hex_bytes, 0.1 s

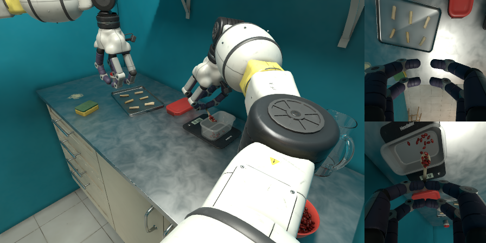R 98 459 837, -16 94 32, -88 1 -47, 0, tips 29 -14 210, 29 12 210, -29 11 210, -29 -11 210. L -273 408 899, 1 100 0, 70 0 -71, 25, tips 29 26 211, 29 -25 210, -29 -25 210, -29 25 210. Camera 577, 2 55 83, 100 -3 0

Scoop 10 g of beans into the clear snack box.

8187FA7D08027257F8FFF800800800800800800800800800800800800801801800800800800DFC800800800800800800800800800800800800
